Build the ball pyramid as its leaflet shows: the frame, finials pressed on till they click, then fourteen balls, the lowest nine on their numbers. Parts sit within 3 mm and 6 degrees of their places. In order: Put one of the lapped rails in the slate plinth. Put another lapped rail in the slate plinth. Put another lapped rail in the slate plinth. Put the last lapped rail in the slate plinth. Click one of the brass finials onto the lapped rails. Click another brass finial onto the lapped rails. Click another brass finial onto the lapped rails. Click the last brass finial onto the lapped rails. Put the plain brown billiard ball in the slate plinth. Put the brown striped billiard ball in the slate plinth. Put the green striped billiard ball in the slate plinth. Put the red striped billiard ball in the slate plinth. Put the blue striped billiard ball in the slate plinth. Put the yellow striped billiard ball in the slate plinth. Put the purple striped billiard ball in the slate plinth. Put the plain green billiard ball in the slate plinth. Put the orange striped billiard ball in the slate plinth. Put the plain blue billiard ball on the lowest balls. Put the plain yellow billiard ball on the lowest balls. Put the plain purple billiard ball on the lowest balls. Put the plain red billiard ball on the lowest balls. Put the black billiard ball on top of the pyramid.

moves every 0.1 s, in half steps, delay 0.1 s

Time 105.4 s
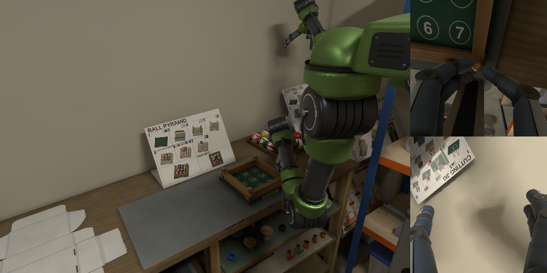C525 R624552625483582555402480499126t500425646i512574647m488574647e636553528 L575662493494600499585506553013t500514644i512483647m488486646e565646407

L450400515512494509500i500487500
L416400520518490515500m500491500
L392410522525486520500t500504500
L374418517528484523500
L369422509527484525500
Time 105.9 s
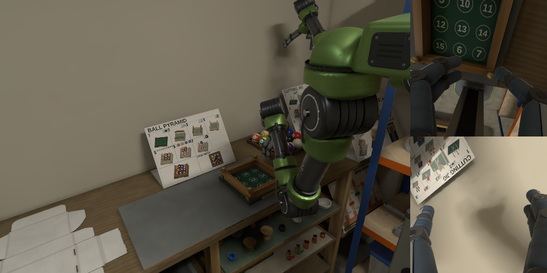C525 R624552626483582555402480499126t500425646i512574647m488574647e636553528 L559642498484598510580507559047t500532645i512468647m488469646e562643416

L368422500524482526500
L369422492524482528500
L370422484523482530500
L370422476521480531500
L375422464519480530500
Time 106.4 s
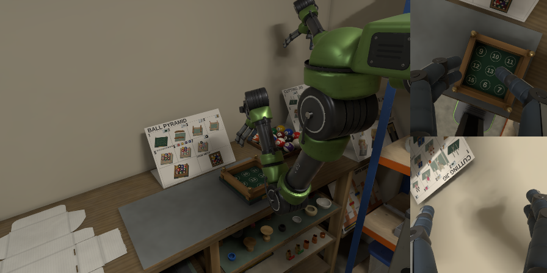C525 R624552626483582555402480499126t500425646i512574647m488574647e636554528 L532626498465591524571509570048t500533645i512468647m488469646e555641420

L377422457518480532500
L381420447516480532500
L384420440513478533500
L389420431512476532500
L394422424511476534500
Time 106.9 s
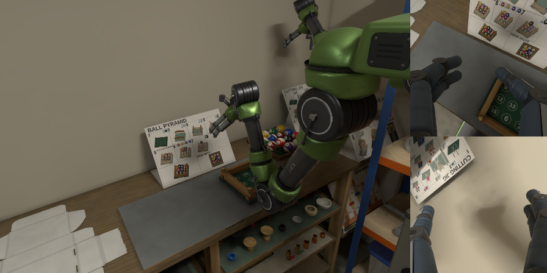C525 R624552625483582555402480499126t500425646i512574647m488574647e636554528 L502607487439575527555515582048t500533645i512468647m488469646e546639421

L402424419509476533500
L411428418508476531500
L432440430505480525500
L452456446502486518500
L474474467500492511500
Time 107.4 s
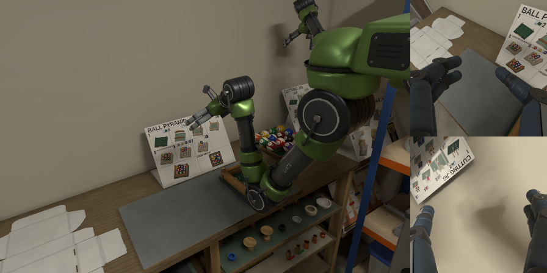C525 R624552625483582555402480499126t500425646i512574647m488574647e636554528 L482591471421557520537520591048t500533645i512468647m488469646e538637420

hold
hold
hold
hold
R485516494498492499500t500508500i500492500m500492500 L497480509507506498500
